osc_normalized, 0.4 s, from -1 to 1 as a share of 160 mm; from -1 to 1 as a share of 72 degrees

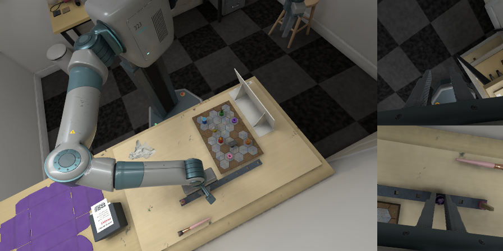R 672 -372 888, 19 -9 -98, -42 -91 0, 20. L 520 537 977, 0 -1 -100, 64 -77 1, 42. Base. Camera 720 -365 1700, -34 22 -91, 77 63 -14

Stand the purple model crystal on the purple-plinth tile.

[-0.094, 0.402, 0.336, 0.000, 0.000, 0.000, 1.00, -0.002, -0.002, 0.002, 0.000, 0.000, 0.000, 0.34, 0.000, 0.000, 0.000]
